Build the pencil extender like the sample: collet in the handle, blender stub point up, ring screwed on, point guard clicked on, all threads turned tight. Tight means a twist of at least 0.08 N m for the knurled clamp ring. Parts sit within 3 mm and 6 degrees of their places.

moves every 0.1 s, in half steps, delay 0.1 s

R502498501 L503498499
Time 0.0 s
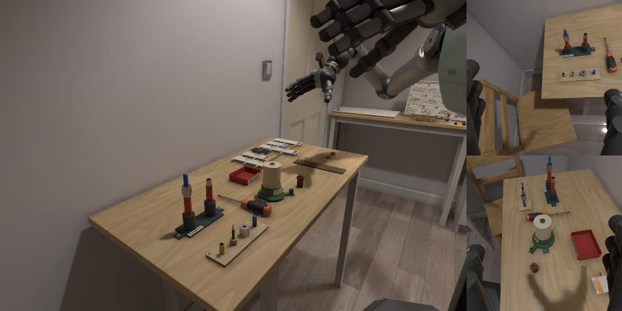C520 R561531485437551442430496572126t500425645i523574647m500574647r477574647e667531545 L537499346428562532560532573126t500576645i523426647m500426647r477426647e634474268

B501500495
B504501481
B509502463
B512503449
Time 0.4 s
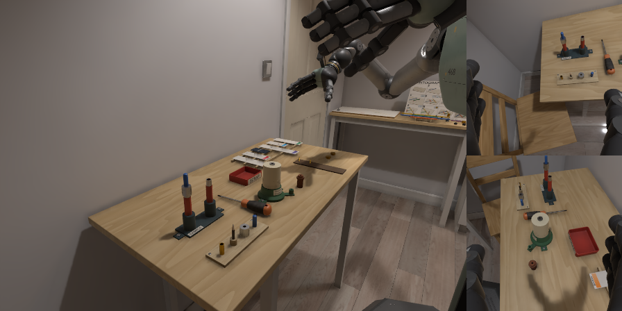C520 R563530489435551444433496574126t500425645i523574647m500574647r477574647e669531545 L534499351429561534562532571126t500576645i523426647m500426647r477426647e630474269

B514503440
B515503438
B514503441
B511503452
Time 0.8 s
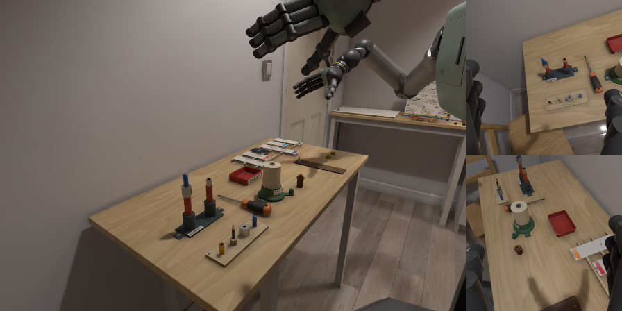C520 R572531507426551457447496585126t500425645i523574647m500574647r477574647e687531544 L518499377437562546574532559126t500576645i523426647m500426647r477426647e601474278

R506498496 B508502465
B504501484
hold
hold
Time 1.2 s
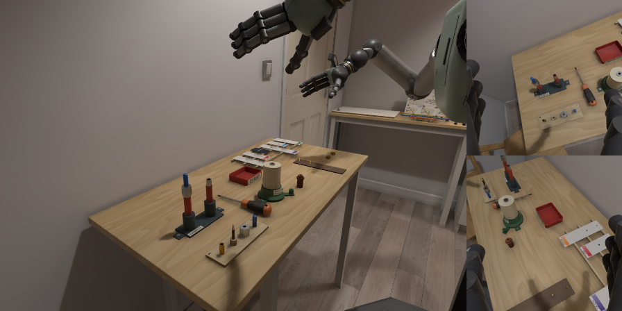C520 R578531515423551463455496589126t500425645i523574647m500574647r477574647e697531541 L514499389441562552579532552126t500576645i523426647m500426647r477426647e584474286

hold
hold
hold
Li500499500r500499500
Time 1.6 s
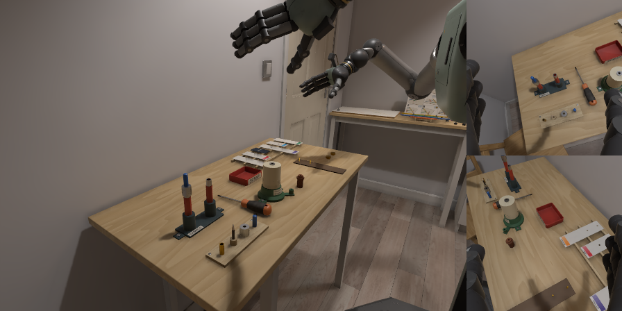C520 R578531514423551463455496589126t500425645i523574647m500574647r477574647e697531541 L514499389440562552579532552126t500576645i523426647m500426647r477426647e584474286

Li500493497r500493497
Li500486493r500486493
Li500482490r500482490
Li500479487r500479487
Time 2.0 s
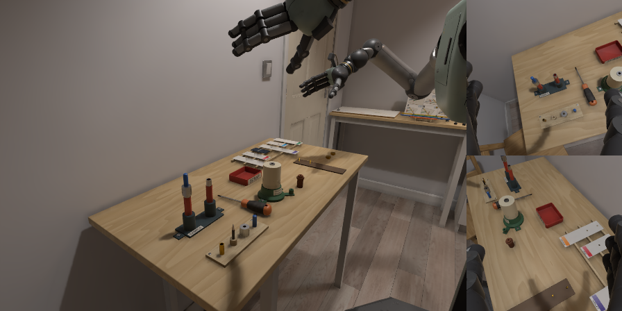C520 R578531514423551463455496589126t500425645i523574647m500574647r477574647e697531541 L514499389440562552579532552126t500576645i523414641m500426647r477414641e584474286

Li500485489r500485489
Li500489492r500489492
hold
hold
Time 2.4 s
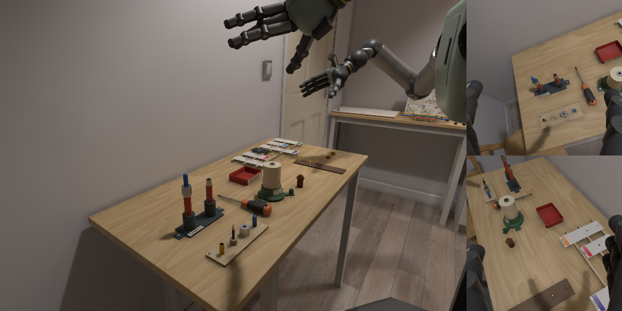C520 R578531514423551463455496589126t500425645i523574647m500574647r477574647e697531541 L514499389440562552579532552126t500576645i523398630m500426647r477398630e584474286

L493510497501492498500t500497500m500503500
L481526495502484494500t500494500m500506500
L464546492506474491500t500491500m500509500
L452560490506464490500t500489500m500510500
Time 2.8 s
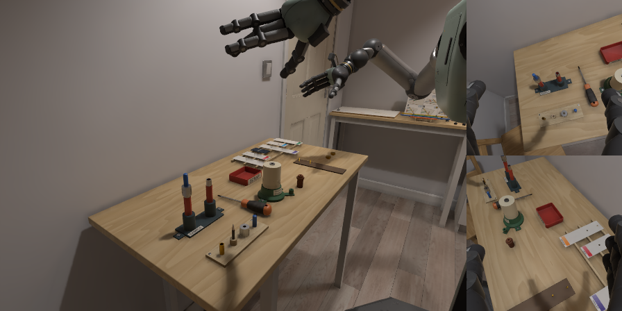C520 R578531514423551463455496589126t500425645i523574647m500574647r477574647e697531541 L509505388437563546573528562121t500570645i523397629m500432647r477397629e578476288

L461554491504468491500t500490500m500511500
L475540492503476493500t500492500m500511500
L484530492502480494500t500494500m500511500
Re500500500 L487530490502480494500t500494500m500510500e459536527
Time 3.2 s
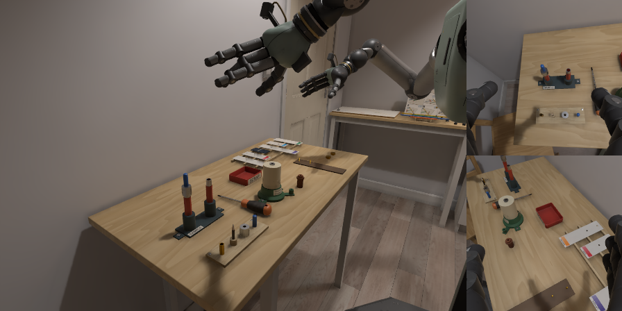C520 R578531514423551463455496589126t500425645i523574647m500574647r477574647e697531541 L502515386433566534561522576097t500560646i523397629m500445647r477397629e564488294

Re500502500 L484532492502480494500t500494499m500504500e470516522
Re496502500 L481530495502482494500t500493499m500504500e476502518
L481532495502482494500t500492499e478496517
Re498496499 L485532494502480494500t500499501i500501501m500510500r500501501e481490516
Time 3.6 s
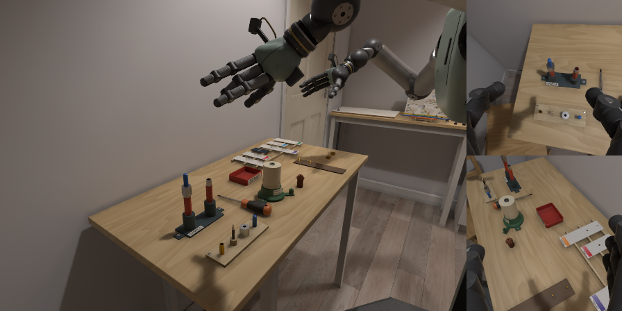C520 R578531514423551463455496589126t500425645i523574647m500574647r477574647e697531541 L497522385432569526550518584084t500553645i523397629m500451647r477397629e559489298

Re499498504 L488534493502480494500t500503500i500500499m500500499r500500499e481488516
L486532492502480494500t500501500i500500499m500499500r500500499e482492519
L486534492502480494500t500496499i500499499m500497500r500499499e479490520
Re500498500 L484544492503476493500e476484523
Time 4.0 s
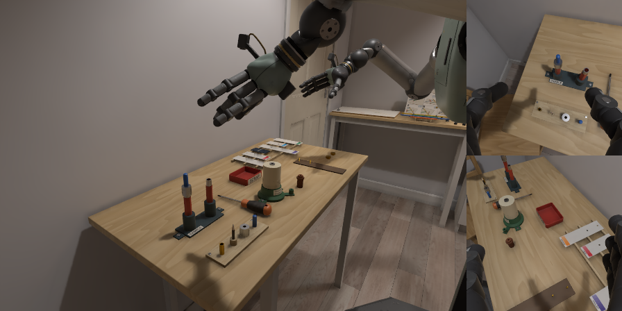C520 R578531514423551463455496589126t500425645i523574647m500574647r477574647e697531541 L494530384432571517538514591083t500553645i523398629m500453647r477398629e556487302

L480558490504468489500i500500501r500500501e467478534
L478568489505462487500t500498500i500501501r500501501e459476544
L481580488506456485500i500501501r500501501e453478555
L485590490507450483500e449476564
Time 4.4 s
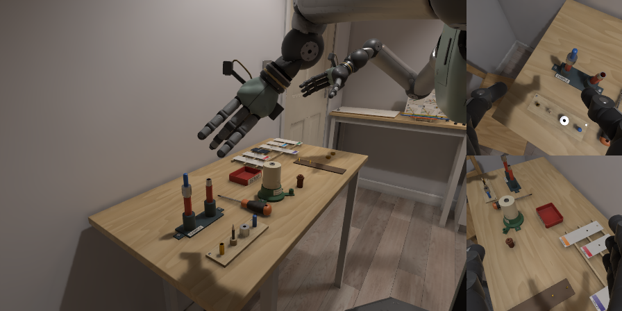C520 R578531514423551463455496589126t500425645i523574647m500574647r477574647e697531541 L489545381437577502512508599080t500550645i523399630m500452647r477399630e548482310

L488598493507446481500i500498498r500498498e445470579
L493596497507446483500e447472587
L498586499506450485500e455478583
L502576501507456488500e463496572
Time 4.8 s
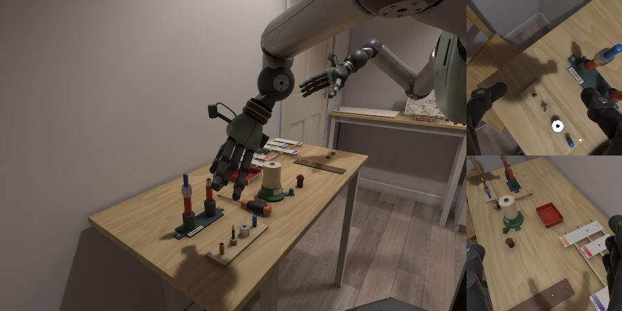C520 R578531514423551463455496589126t500425645i523574647m500574647r477574647e697531541 L487563380449584484478505597079t500549645i523399631m500452647r477399631e540478323

L503556503506466490500e473514552
L504536501503478493500e483516532
L504518501501490496500e491510518
Le497502507
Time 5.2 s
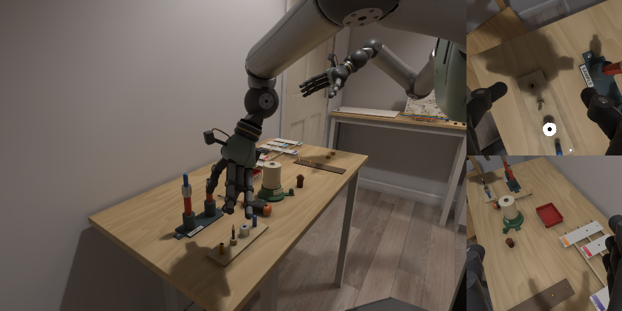C520 R578531514423551463455496589126t500425645i523574647m500574647r477574647e698531541 L487575381459588476456504590079t500549645i523399631m500452647r477399631e534479335

hold
hold
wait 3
L503496497
hold
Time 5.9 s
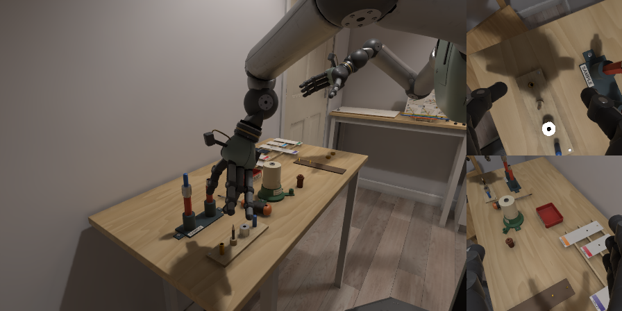C520 R578531514423551463455496589126t500425645i523574647m500574647r477574647e698531541 L487575381459588476457504590079t500549645i523399631m500452647r477399631e534479335

hold
hold
L502512494501500498500t500498500i500498498m500503500r500498498
L502526490504500495500t500494500m500506500
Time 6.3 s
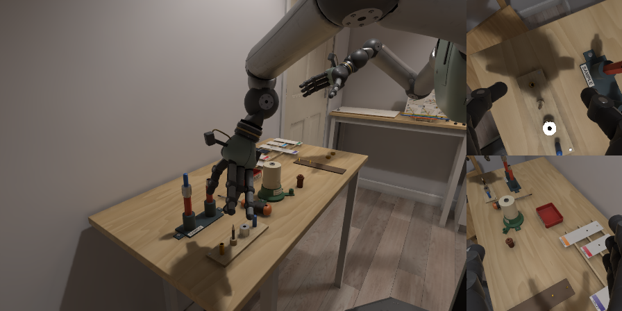C520 R578531514423551463455496589126t500425645i523574647m500574647r477574647e698531541 L488575381459588476457504590079t500549645i523399631m500452647r477399631e534479335

L504546484506500491500t500491500m500509500
L506562479504500489500t500489500m500511500
L508568475504502489500m500512500
L506564479506502490500t500492500m500512500
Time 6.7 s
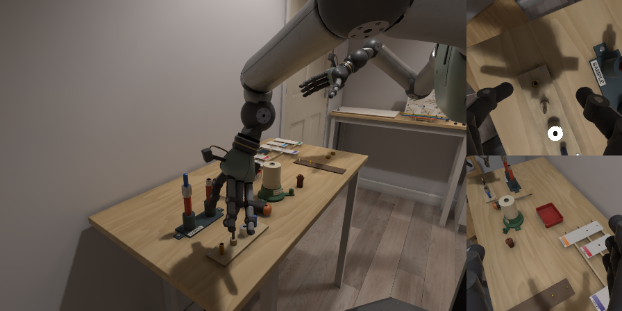C520 R578531514423551463455496589126t500425645i523574647m500574647r477574647e698531541 L488586377466592479457505590061t500541645i523400632m500462647r477400632e534485332

L505546483506500491500t500491500m500512500
L505530487504500495500t500489500m500512500
L504514495t500488500m500511500
Lt500488500m500505500
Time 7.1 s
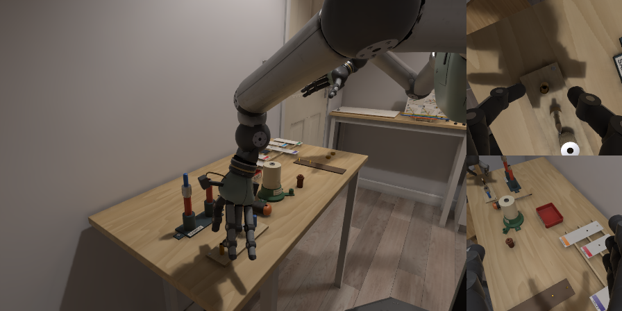C520 R578531514423551463455496589126t500425645i523574647m500574647r477574647e698531541 L489596374471594482458504591038t500531645i523400632m500476647r477400632e535488330

Lt500495500
Lt500496499i500498498m500507498r500498498
Lt500499500i500497497m500502500r500497497
Lt500496500
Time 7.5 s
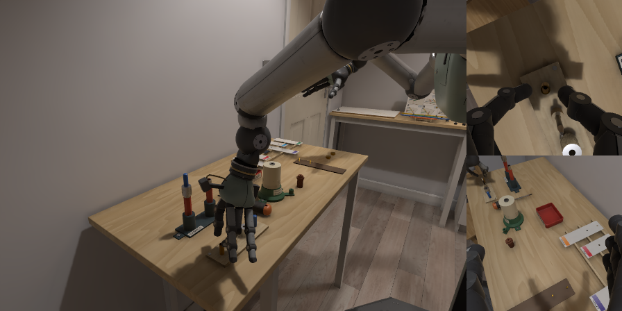C520 R578531514423551463455496589126t500425645i523574647m500574647r477574647e698531541 L489596374470594482458504591026t500524645i523400632m500480647r477400632e535488330

L501504498t500496499i500497498m500504499r500497498
L500516500t500498500i500497497m500499500r500497497
L502524501t500498499m500503499
L503524499t500499501m500498501
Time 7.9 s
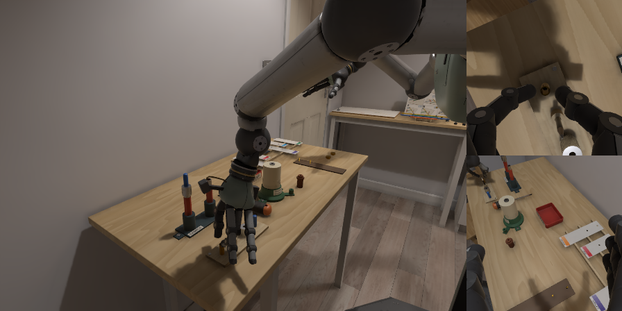C520 R578531514423551463455496589126t500425645i523574647m500574647r477574647e697531541 L489597374470594482458504591019t500521644i523399631m500484646r477399631e535489330

L503516499t500498501m500502501e496502511
L503506499t500496501m500503501
Lt500495500m500505500
Lt500494500m500506500
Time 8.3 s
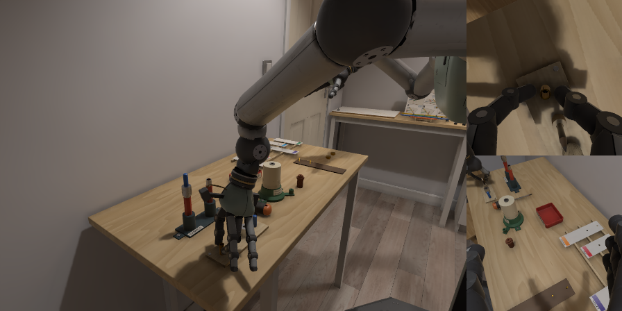C520 R578531514423551463455496589126t500425645i523574647m500574647r477574647e697531541 L489602374470594482458504591017t500519645i523398629m500484647r477398629e534490332

Lt500494500m500506500
Lt500495500m500505500
Lt500498499m500504498
Lt500494497i500503503m500510495r500503503
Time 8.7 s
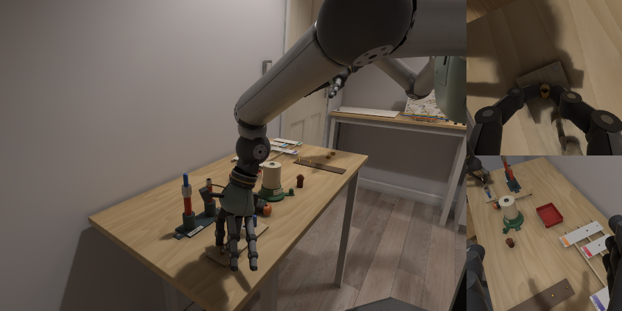C520 R578531514423551463455496589126t500425645i523574647m500574647r477574647e697531541 L489601374470594482458504591008t500514646i523398629m500488648r477398629e534490332

Lt500491495i500506505m500516492r500506505
Lt500489495i500506505m500516492r500506505
L501492498i500506505m500516492r500506505
L503478499i500506505r500506505
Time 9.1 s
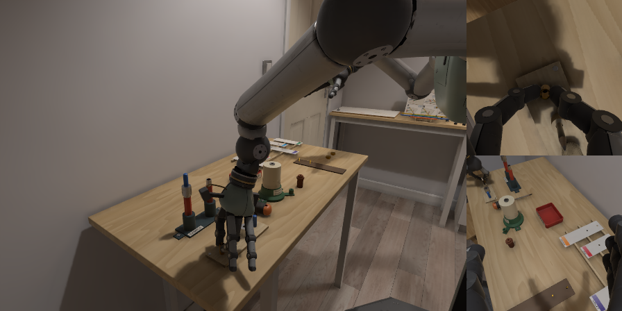C520 R578531514423551463455496589126t500425645i523574647m500574647r477574647e697531541 L489601374470594482458504591006t500514645i523403634m500490646r477403634e534490332

L502458501i500507505m500516493r500507505
L501442503i500507505r500507505
L498436516499502504500i500506504r500506504
L495442541496506511500i500506504r500506504
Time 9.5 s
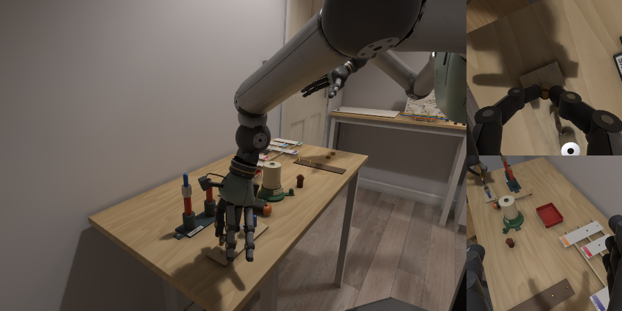C520 R578531514423551463455496589126t500425645i523574647m500574647r477574647e697531541 L489592375470594482458504591006t500514645i523410639m500490646r477410639e535485330

L490448563491510518500
L488452579491510522500
L487454587491510524500
L488454586491512524500e477476596
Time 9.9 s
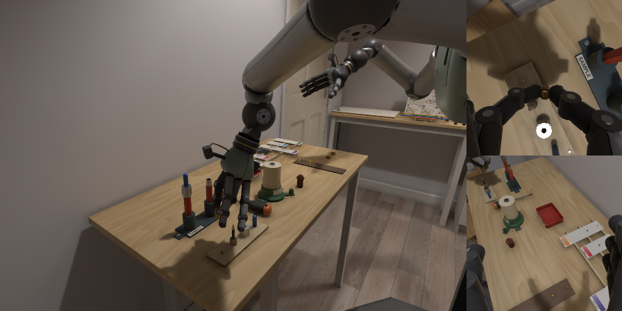C520 R578531514423551463455496589126t500425645i523574647m500574647r477574647e697531541 L486581389456588480464503593006t500514645i523415642m500490646r477415642e531481344

L486456585490512526500e483466603
L485460582492512527500e490466608
L478472573494510521500
L467486558496506511500
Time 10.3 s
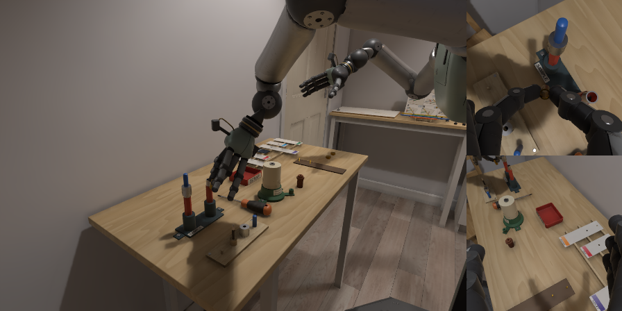C520 R578531514423551463455496589126t500425645i523574647m500574647r477574647e697531541 L483572408439576479472503596006t500514645i523415643m500490646r477415643e529475365

L464498542
L471506525
L482506512
hold
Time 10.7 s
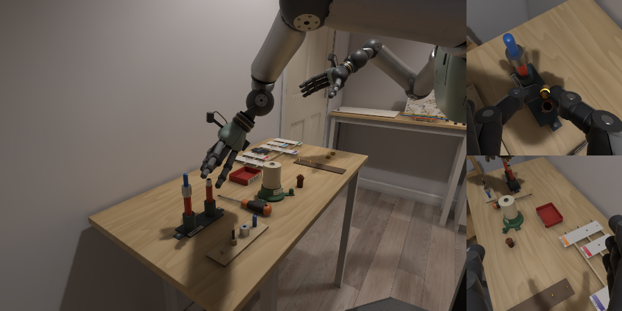C520 R578531514423551463455496589126t500425645i523574647m500574647r477574647e697531541 L476572416436574479473504596006t500514645i523415643m500490646r477415643e529477372

L501498498
hold
L501498498
L506500500499500502500
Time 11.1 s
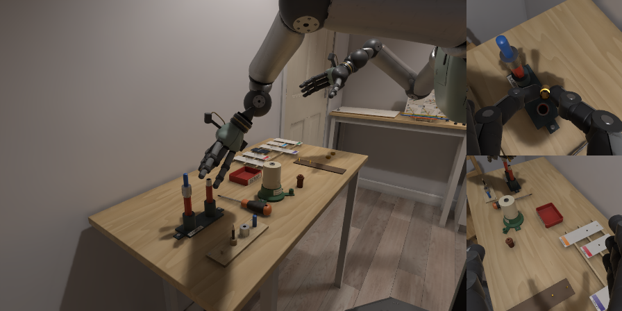C520 R578531514423551463455496589126t500425645i523574647m500574647r477574647e698531541 L475572417436574479473504596006t500514645i523415643m500490646r477415643e529477372

L516502502499500504500
L525504503498500506500
L526504506495498507500e504496534
L520502504e505490536
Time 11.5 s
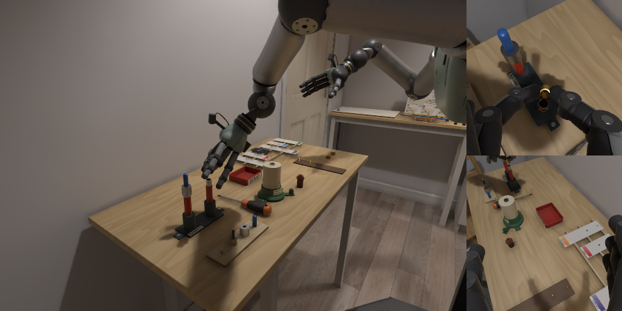C520 R578531514423551463455496589126t500425645i523574647m500574647r477574647e698531541 L478573417434572479473504596006t500514645i523415643m500490646r477415643e529478374

L512502503e504492523
L507504498e503494514
L501504496e502498507
L501502496
